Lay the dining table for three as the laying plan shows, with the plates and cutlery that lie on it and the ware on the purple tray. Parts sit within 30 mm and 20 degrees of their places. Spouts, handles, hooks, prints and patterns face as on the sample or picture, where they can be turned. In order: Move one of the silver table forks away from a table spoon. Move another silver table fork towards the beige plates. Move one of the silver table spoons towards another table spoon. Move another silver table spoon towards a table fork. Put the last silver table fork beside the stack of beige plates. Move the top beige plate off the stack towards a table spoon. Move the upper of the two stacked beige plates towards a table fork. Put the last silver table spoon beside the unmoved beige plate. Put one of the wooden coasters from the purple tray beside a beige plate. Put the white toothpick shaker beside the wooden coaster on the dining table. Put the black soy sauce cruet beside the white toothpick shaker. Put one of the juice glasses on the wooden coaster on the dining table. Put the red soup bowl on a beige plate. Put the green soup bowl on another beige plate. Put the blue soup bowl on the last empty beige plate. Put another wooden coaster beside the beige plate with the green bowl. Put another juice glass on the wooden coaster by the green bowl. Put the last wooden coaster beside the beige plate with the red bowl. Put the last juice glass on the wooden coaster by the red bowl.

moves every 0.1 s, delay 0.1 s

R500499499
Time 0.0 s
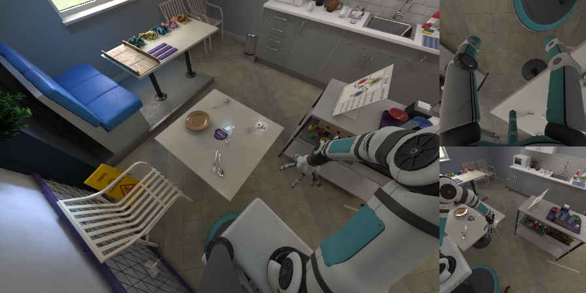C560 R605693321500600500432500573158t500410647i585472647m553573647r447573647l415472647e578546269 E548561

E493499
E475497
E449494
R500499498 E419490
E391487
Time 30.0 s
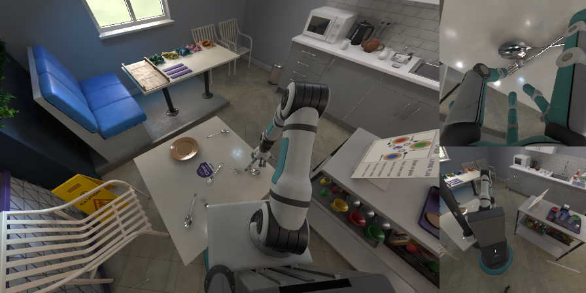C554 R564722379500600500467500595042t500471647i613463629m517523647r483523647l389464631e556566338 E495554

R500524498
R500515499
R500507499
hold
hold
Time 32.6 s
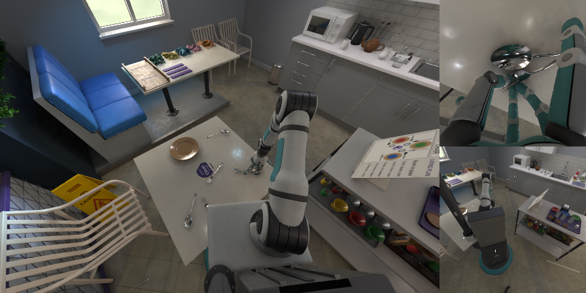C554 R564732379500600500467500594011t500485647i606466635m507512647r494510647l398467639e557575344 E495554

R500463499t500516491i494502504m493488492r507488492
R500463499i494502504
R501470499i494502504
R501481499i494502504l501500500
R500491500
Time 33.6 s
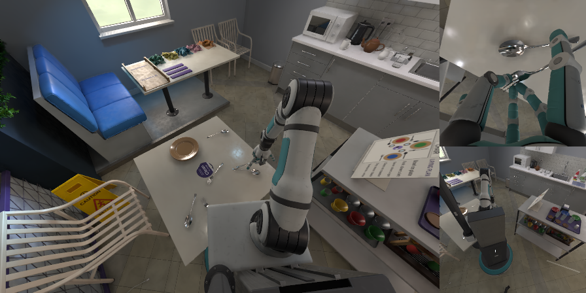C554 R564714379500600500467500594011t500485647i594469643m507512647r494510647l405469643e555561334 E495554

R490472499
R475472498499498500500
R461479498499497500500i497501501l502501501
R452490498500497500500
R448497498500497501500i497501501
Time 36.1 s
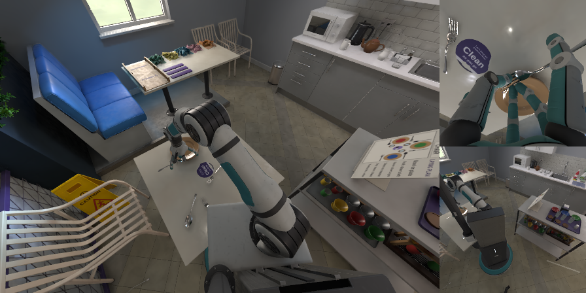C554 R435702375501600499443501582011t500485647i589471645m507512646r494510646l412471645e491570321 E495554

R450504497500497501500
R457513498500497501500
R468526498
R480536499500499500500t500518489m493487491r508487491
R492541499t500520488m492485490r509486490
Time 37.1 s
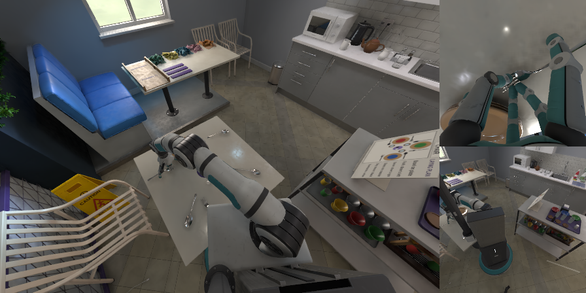C554 R411730374501600499439501579011t500485647i589471645m507512646r494510646l412471645e475606323 E495554

R501504499
hold
hold
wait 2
R502497499
hold
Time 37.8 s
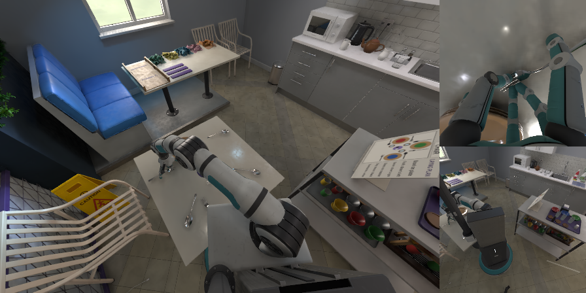C554 R411733374501600499439501579011t500485647i588471646m507512647r494510647l412471645e475609323 E495554

hold
hold
Rt500514491i503499498m495490493r505491493l497499499
Rt500503496i512496493m501498497r499499497l489497494
Rt500491499i519494488m507507500r492509500l483495490
Rt500487500i516495489m509510501r490512501
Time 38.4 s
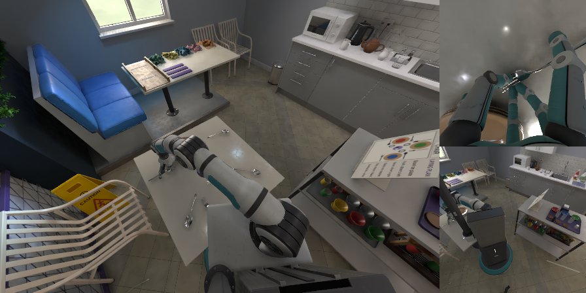C554 R411733374501600499439501579012t500485646i595469642m507512646r493510645l405469642e475608323 E495554

Rt500487501i511496492m509511501r490513502l488496491
Rt500494501i507498494m505506501r495507501l490497492
Rt500499500i505498496
Ri504499497
hold
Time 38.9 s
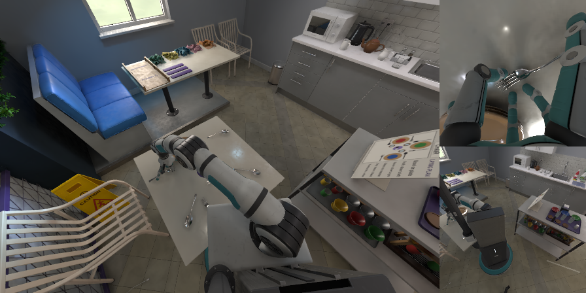C554 R411733374501600499439501579040t500472647i612463629m516522647r484523647l387464629e475608323 E495554

hold
R501488500t500497500m502503500r498502500
R502475499t500493500m504505500r496505500
R504464494500498501500t500490500m505508500r495508500
R508462487500496500500t500493500r496506500
R516471474500493500500
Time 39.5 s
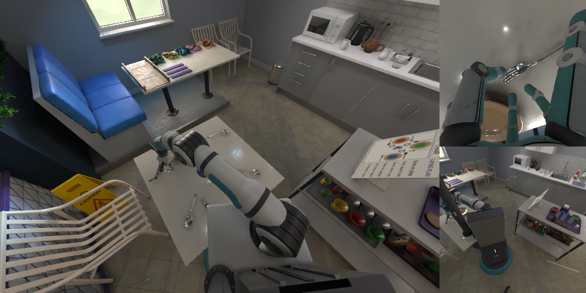C554 R412726374500600500439501579048t500468647i613463629m519526647r481526647l387464629e476599322 E495554

R523484461500489500500
R526491456500487500500
R527492455500487499500
R527492456500488499500
R526492456499487500500
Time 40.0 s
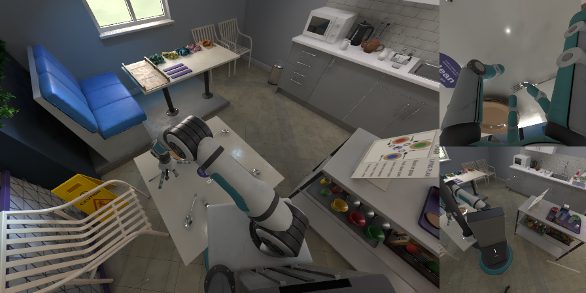C554 R423714354500600500424500565059t500462647i613463629m522531647r478530647l387464629e480576314 E495554

R527492456499487500500
R527492455500487499500
R527492455500487499500
R527492456499487500500
R527492456499488500500
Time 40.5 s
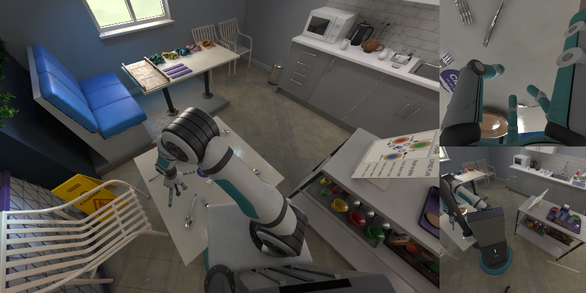C554 R438711330500600501410500544059t500462647i613463629m522531647r478530647l387464629e484561303 E495554

R526492456500488500500
R525492457500487500500
R525493460499488499500
R520495468499491499500
R514496477500493500500
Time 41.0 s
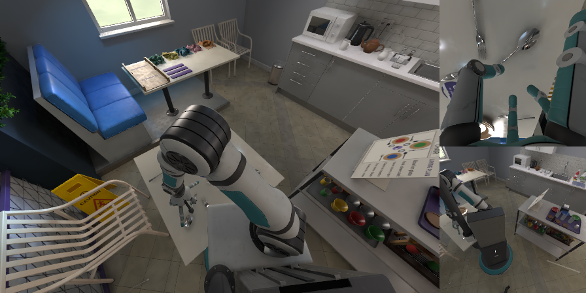C554 R452707307500600500402500522059t500462647i613463629m522531647r478530647l387464629e490551291 E495554

R508497488
R504499496499499500500
hold
hold
hold
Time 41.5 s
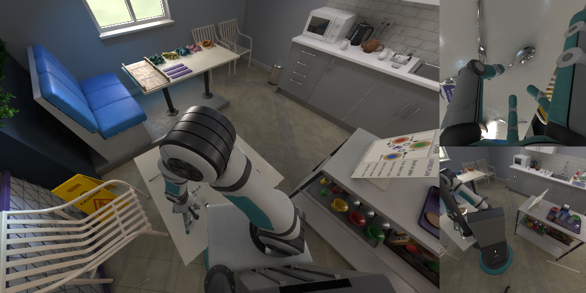C554 R456706301500600500401500515059t500462647i613463629m522531647r478530647l387464629e491549288 E495554

hold
R500499500
hold
hold
R501500500
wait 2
R500507495
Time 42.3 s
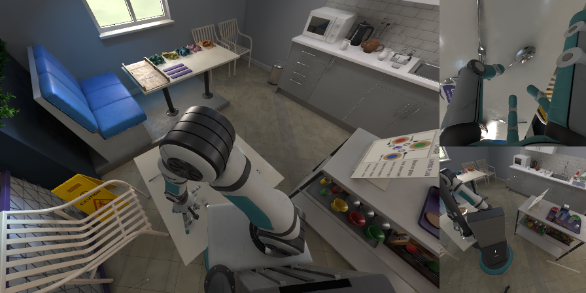C554 R455706301500600500401500515059t500462647i613463629m522531647r478530647l387464629e491549288 E495554

R499517489
R498527483501500500500
R497532480
R498535481500501500500
R499535485
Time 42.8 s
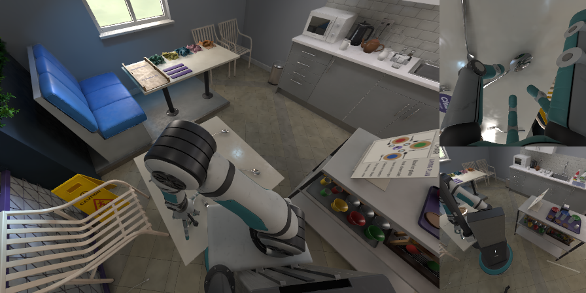C554 R454717295501600501401500515059t500462647i613463629m522531647r478530647l387464629e482556286 E495554

R500530492
R501523498500500501500
R501517500
R501511500
R500505500
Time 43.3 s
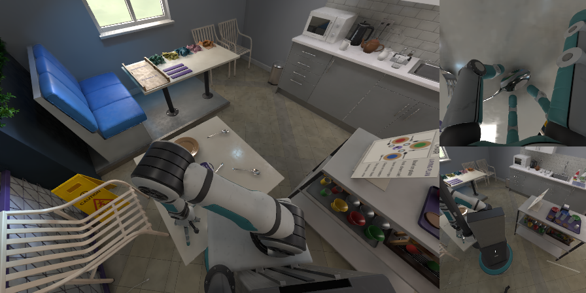C554 R454732291500600500401500516059t500462647i613463629m522531647r478530647l387464629e471569286 E495554

hold
Rm501501500
hold
Rt500502500m499499500r501499500
Rt500505500m497496500r503496500
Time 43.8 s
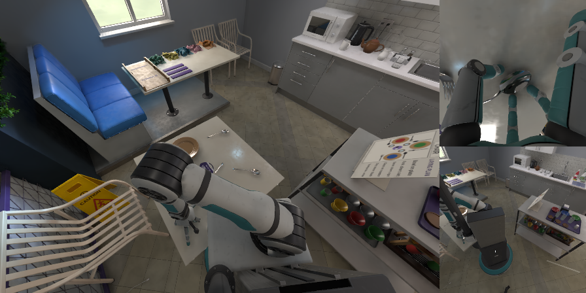C554 R453733291500600500401500516059t500462647i613463629m522530646r478530646l387464629e470570286 E495554

Rt500509500m495493500r505493500
Rt500510500m494491500r507491500
Rt500511500m493491500r507491500
Rt500511500m493491500r507491500
Rt500502499m499499499r501499499
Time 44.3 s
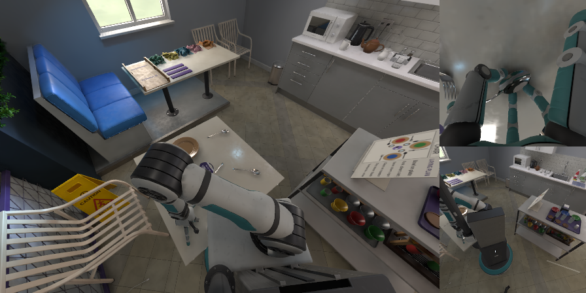C554 R453733291500600500401500516039t500472648i613463629m516523647r485522647l387464629e470570286 E495554

Rt500505496i498500501m498497497r501497497l502500501
R502501500t500508495i495502505m497494496r503495496l505501505
R502491500t500508496i494502505m497494497r503495497l506502505
R501480500t500507497i494502505l506502505
R501468500i492502506l506502505
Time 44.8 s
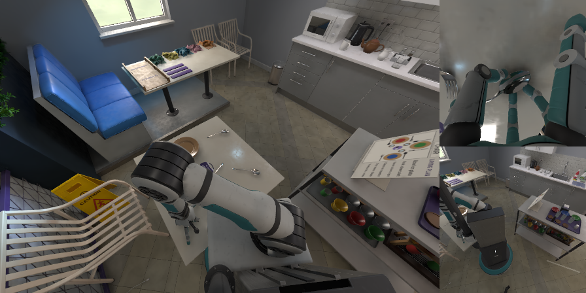C554 R454732291500600500401500516039t500473647i610465632m516523646r485521646l391464633e471569286 E495554

R501462500i495501504r502496498l506502505
R500466500l506502504
R501475499l506502504
R501486500l506502504
R501495500l507502504
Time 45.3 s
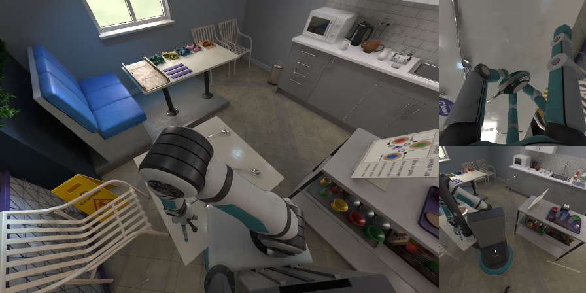C554 R454715291500600500401500516038t500473647i600467640m516523646r485522646l401468640e482555283 E495554

hold
hold
R501487501l503501502
R502474502500502500500
R508470509500507500500
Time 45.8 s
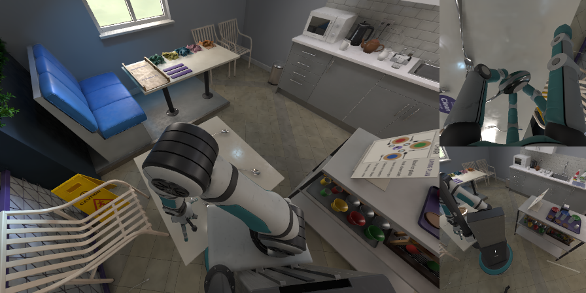C554 R454713291500600500401500516038t500473647i600467640m516523646r485522646l407470644e485553283 E495554

R515474517500513500500
R517484522500516500500m498494498l499500499
R519495524500518500500
R519500524500519500500
R519500524500518500500r501495499l502501501
